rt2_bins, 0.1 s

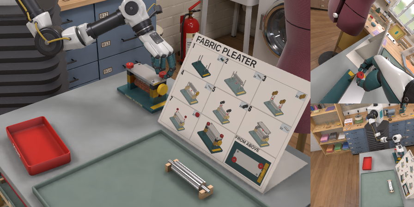R 529 -415 116, 0 0 -100, 73 -68 0, 21, tips 16 30 124, 24 64 125, 6 69 125, -10 40 66, -21 39 59. Base. Camera 429 -1702 786, 5 85 -52, 100 -6 0

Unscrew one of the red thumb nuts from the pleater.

0 128 128 128 128 128 153 248 129 132 126 128 126 127 129 126 127 128 128 128 129 128 127 128 128 128
